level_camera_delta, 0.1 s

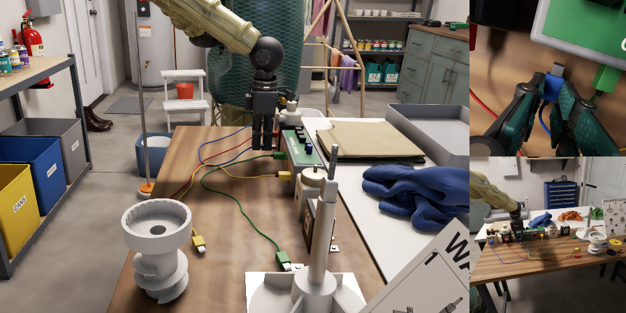R 82 387 925, 0 100 -1, 1 -1 -100, 18. Base. Camera 1242, 1 42 91, 100 -2 0

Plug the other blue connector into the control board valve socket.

R510500502500500500482 B500500500
